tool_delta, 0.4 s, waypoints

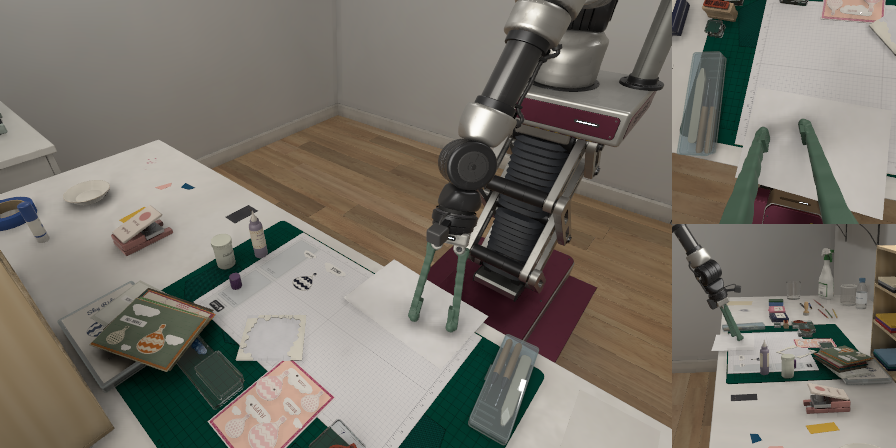R 156 535 457, -14 92 -35, -93 0 38, 45. Camera 557, -1 59 80, 100 2 0

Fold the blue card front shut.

R499491484497501500500
